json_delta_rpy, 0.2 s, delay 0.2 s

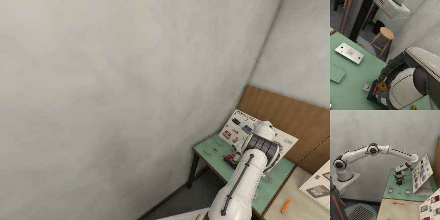R 409 -470 65, -1 4 -100, -32 95 4, 23, tips 21 45 176, 34 88 178, 9 89 179, -14 61 80, -31 59 72. Base. Camera 29 138 840, 82 -14 -56, -17 -99 0

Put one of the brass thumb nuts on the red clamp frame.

{"arm": {"position": {"x": 0.2, "y": 0.0, "z": -0.9}, "rotation": {"roll": 0.0, "pitch": -0.3, "yaw": 23.7}, "thumb": {"thumb_x": 1.0, "thumb_y": -1.0, "thumb_z": 0.0}, "index": {"index_x": 0.1, "index_y": 1.4, "index_z": -0.1}, "middle": {"middle_x": 0.0, "middle_y": 0.8, "middle_z": -1.1}, "ring": {"ring_x": 0.2, "ring_y": -1.4, "ring_z": 2.3}, "little": {"little_x": -0.6, "little_y": -1.0, "little_z": 2.0}}}
